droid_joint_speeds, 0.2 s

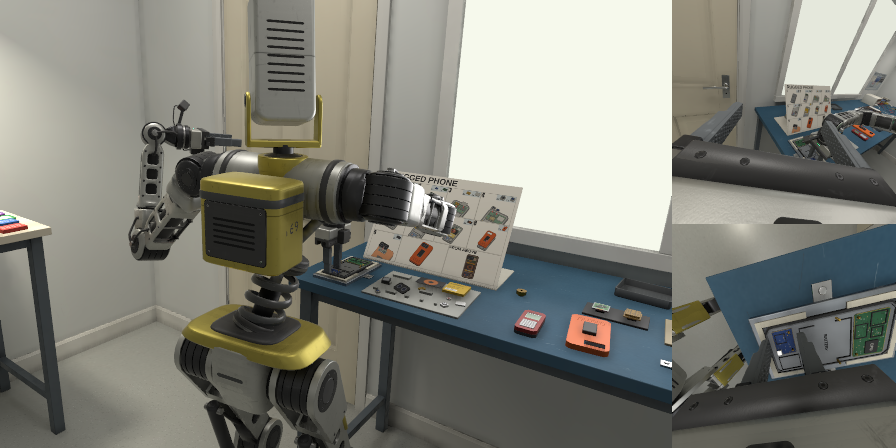R joints 72 10 -85 100 -108 95 7, 359 32 31, 0 -1 -100, 99 -15 0, 36. L joints 7 41 63 130 -70 87 -13, 318 342 361, 77 -64 -7, -64 -77 -1, 110. Torso joints 409. Base. Camera -806 -523 500, 87 41 -26, 44 -90 4

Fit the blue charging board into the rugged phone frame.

[0.00, 0.00, 0.00, 0.00, 0.00, 0.00, 0.00, 0.62, 0.00, 0.00, 0.00, 0.00, 0.00, 0.00, 0.00, 0.00, 0.000, 0.000, 0.000, 0.00]
